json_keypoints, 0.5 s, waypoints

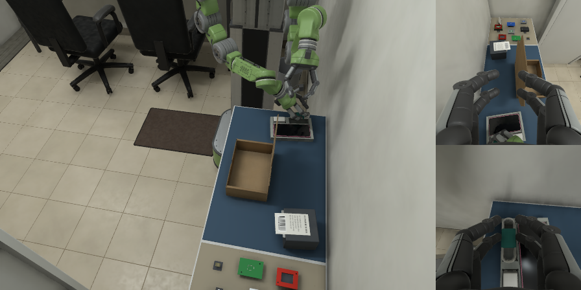R 361 287 79, -11 70 -71, 99 16 0, 23, tips 18 -19 147, 18 20 147, -18 20 146, -18 -20 147. L 546 244 341, 72 0 -69, 0 -100 1, 32, tips 19 24 147, 18 -24 147, -18 -24 147, -18 24 147. Base. Camera 1382 196 1091, -59 -18 -79, -24 97 -5
{"right": {"points": [374.1, 203.7, 164.4, 339.7, 283.7, 79.2, 381.8, 290.5, 79.2], "thumb": [18.4, -19.1, 146.6], "index": [18.4, 19.6, 146.7], "middle": [-18.4, 20.2, 146.4], "ring": [-18.4, -20.3, 147.0]}, "left": {"points": [459.3, 244.0, 424.3, 546.2, 217.9, 341.6, 546.0, 269.5, 341.2], "thumb": [18.5, 23.7, 146.6], "index": [18.4, -23.8, 146.8], "middle": [-18.4, -23.6, 146.7], "ring": [-18.4, 23.9, 146.7]}, "base": [0.0, 0.0, 0.000]}

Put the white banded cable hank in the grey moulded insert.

{"right": {"points": [376.6, 202.4, 147.7, 342.2, 283.0, 63.0, 384.6, 289.4, 62.7], "thumb": [18.4, -19.4, 146.3], "index": [18.4, 19.6, 146.0], "middle": [-18.4, 15.3, 145.5], "ring": [-18.4, -15.2, 145.0]}, "left": {"points": [461.0, 244.2, 424.8, 547.0, 217.4, 341.3, 546.9, 269.4, 340.8], "thumb": [18.5, 24.0, 146.7], "index": [18.4, -24.1, 146.9], "middle": [-18.4, -23.9, 146.8], "ring": [-18.4, 24.2, 146.8]}, "base": [0.0, 0.1, 0.000]}
